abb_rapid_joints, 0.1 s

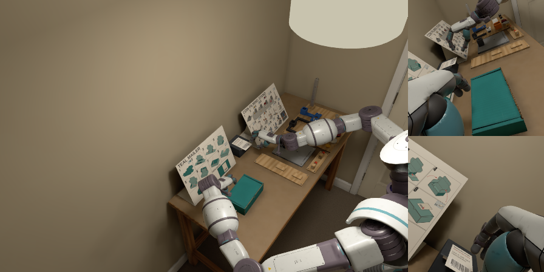R joints 90 48 -93 97 -5 -45 94, 885 -197 132, 57 4 -82, 82 7 57, 32, tips 21 31 153, 30 84 154, 6 84 154. L joints 74 50 -53 87 97 -71 -41, 734 241 148, -8 -6 -99, -35 93 -3, 119, tips 21 35 139, 30 -150 140, 6 -151 141. Torso joints 511. Base. Camera 35 973 1493, 56 -49 -66, -71 -70 -8
T_ROB_R: MoveAbsJ [89.5,48.0,-93.3,96.7,-5.0,-44.6,94.0], vmax, fine, tool0;
T_ROB_R: g_MoveTo 32.5;
T_ROB_R: Set_thumb [21.5,31.4,153.5];
T_ROB_R: Set_index [29.7,84.1,154.3];
T_ROB_R: Set_middle [5.6,84.3,154.5];
T_ROB_L: MoveAbsJ [74.0,49.6,-53.4,87.5,96.8,-71.1,-41.1], vmax, fine, tool0;
T_ROB_L: g_MoveTo 119.0;
T_ROB_L: Set_thumb [21.0,35.4,139.3];
T_ROB_L: Set_index [29.8,-150.0,139.5];
T_ROB_L: Set_middle [6.1,-150.5,140.7];
Set_torso [511.3];
Set_base [0.0,0.0,0.0];

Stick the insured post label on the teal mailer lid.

T_ROB_R: Set_thumb [21.4,31.3,153.1];
T_ROB_R: Set_middle [5.7,84.5,154.5];
T_ROB_L: MoveAbsJ [74.9,48.0,-53.9,87.7,95.2,-72.3,-47.8], vmax, fine, tool0;
T_ROB_L: Set_thumb [20.9,35.4,139.2];
T_ROB_L: Set_middle [6.2,-150.5,140.7];
